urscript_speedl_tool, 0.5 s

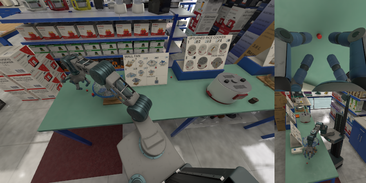R -475 573 540, -22 97 14, -7 -16 98, 51, tips 0 -35 158, 35 0 157, 0 35 157, -35 0 158. Base. Head -28 51. Camera 1550, 0 78 63, 100 0 0

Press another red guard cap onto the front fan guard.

speedl(in_tool([-0.008, 0.019, 0.083, 0.11, -0.17, 0.00]), a=5)
rq_move(174)
set_thumb([0.000, 0.000, 0.000])
set_index([0.000, 0.000, 0.000])
set_middle([0.000, 0.000, 0.000])
set_ring([0.000, 0.000, 0.000])
set_base([0.000, 0.000, 0.000])
set_head([0.00, 0.00])
